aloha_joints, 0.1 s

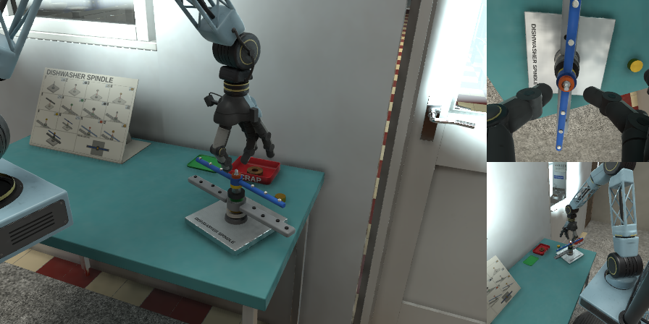R joints 42 24 22 118 -14 40 -4, 570 -229 197, 0 0 -100, 99 -14 0, 38, tips 0 -31 176, 30 98 175, 0 30 178, -30 98 175. Torso joints 521. Camera -197 -794 669, 73 52 -45, 58 -81 1
[0.740, 0.425, 0.380, 2.058, -0.241, 0.699, -0.067, 0.25, 0.000, -0.031, 0.176, 0.030, 0.098, 0.175, 0.000, 0.030, 0.178, -0.030, 0.098, 0.175, 0.521]

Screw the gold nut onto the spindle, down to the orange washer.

[0.731, 0.442, 0.387, 1.987, -0.235, 0.763, -0.084, 0.26, 0.000, -0.033, 0.176, 0.030, 0.114, 0.165, 0.000, 0.030, 0.178, -0.030, 0.114, 0.165, 0.520]
